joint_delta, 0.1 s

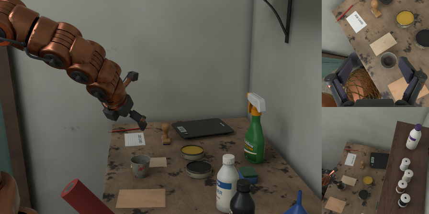R joints 99 4 15 27 14 18 101, 94 -467 178, 61 -24 -76, -52 -84 -16, 96. Torso joints 506. Camera -952 -491 562, 95 -7 -31, -8 -100 -2

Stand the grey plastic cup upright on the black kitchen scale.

R511496467515511466538500
